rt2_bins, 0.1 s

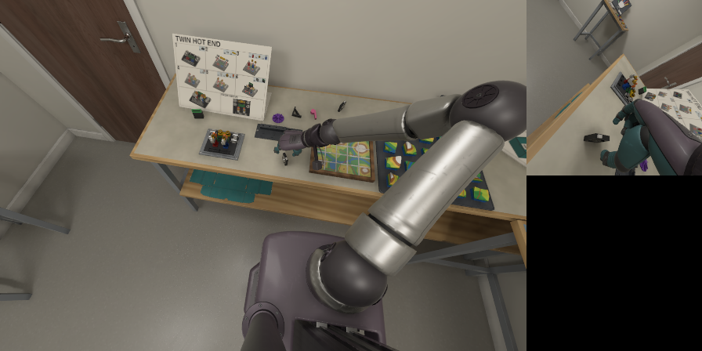R 496 141 68, 25 7 -97, -1 100 7, 33, tips 15 14 124, 15 80 125, 7 43 74, -10 40 66, -21 39 60. Base. Camera 6 162 792, 46 7 -88, 14 -99 0

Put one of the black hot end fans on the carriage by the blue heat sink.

0 128 128 128 128 126 114 168 128 128 128 128 128 128 128 128 128 128 128 128 128 128 128 128 128 128
